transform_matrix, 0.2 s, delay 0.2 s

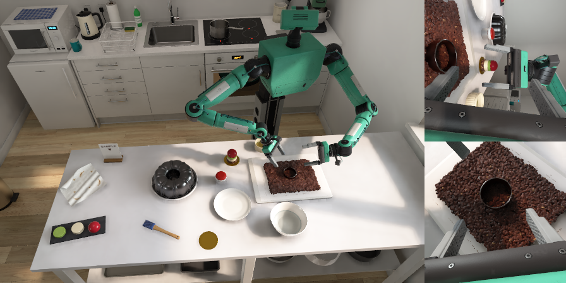R 470 -217 116, 45 43 -78, 68 -74 -1, 92. L 529 -97 165, -23 -95 -21, -29 -14 95, 108. Base. Camera 1437 -870 1443, -66 18 -73, 29 96 -2
right matrix: 0.584 0.675 0.451 0.470 0.524 -0.738 0.426 -0.217 0.620 -0.012 -0.784 0.116; gripper: 0.092
left matrix: 0.930 -0.290 -0.226 0.529 -0.274 -0.137 -0.952 -0.097 0.246 0.947 -0.206 0.165; gripper: 0.108
base: 0.000 0.000 0.000

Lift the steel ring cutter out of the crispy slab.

right matrix: 0.584 0.675 0.451 0.478 0.524 -0.738 0.426 -0.210 0.620 -0.012 -0.784 0.108
left matrix: 0.915 -0.325 -0.240 0.535 -0.300 -0.149 -0.942 -0.089 0.271 0.934 -0.234 0.166; gripper: 0.060
